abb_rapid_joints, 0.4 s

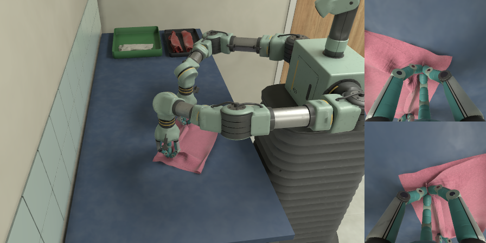R joints 83 38 -90 100 -130 104 100, 505 -183 19, 1 0 -100, -34 94 0, 3, tips 0 -3 146, 10 9 146, -8 10 143. L joints 91 5 -105 59 -109 92 45, 600 18 18, 0 0 -100, 94 34 0, 1, tips 0 0 147, 8 -9 146, -9 -10 145. Torso joints 342. Base. Camera 660 934 874, -10 -79 -61, -99 13 0
T_ROB_R: MoveAbsJ [83.0,37.6,-90.2,100.1,-129.5,104.1,100.1], vmax, fine, tool0;
T_ROB_R: g_MoveTo 3.4;
T_ROB_R: Set_thumb [0.0,-2.8,146.1];
T_ROB_R: Set_index [9.8,9.3,146.0];
T_ROB_R: Set_middle [-8.2,9.9,142.5];
T_ROB_L: MoveAbsJ [90.5,4.9,-104.7,58.6,-109.3,92.4,45.2], vmax, fine, tool0;
T_ROB_L: g_MoveTo 1.2;
T_ROB_L: Set_thumb [0.0,0.5,146.5];
T_ROB_L: Set_index [7.9,-9.0,146.3];
T_ROB_L: Set_middle [-9.2,-9.7,144.6];
Set_torso [341.5];
Set_base [0.0,0.0,0.0];

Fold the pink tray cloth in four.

T_ROB_R: MoveAbsJ [82.7,37.5,-90.4,99.8,-129.6,104.0,99.9], vmax, fine, tool0;
T_ROB_R: g_MoveTo 3.8;
T_ROB_R: Set_thumb [0.0,-14.3,144.6];
T_ROB_R: Set_index [12.3,7.3,142.5];
T_ROB_R: Set_middle [-15.7,9.4,143.5];
T_ROB_L: MoveAbsJ [90.4,4.7,-104.8,58.3,-109.3,92.4,44.9], vmax, fine, tool0;
T_ROB_L: g_MoveTo 0.0;
T_ROB_L: Set_thumb [0.0,13.0,145.0];
T_ROB_L: Set_index [11.9,-7.0,142.8];
T_ROB_L: Set_middle [-13.7,-8.1,143.1];
Set_base [0.0,-0.2,0.0];
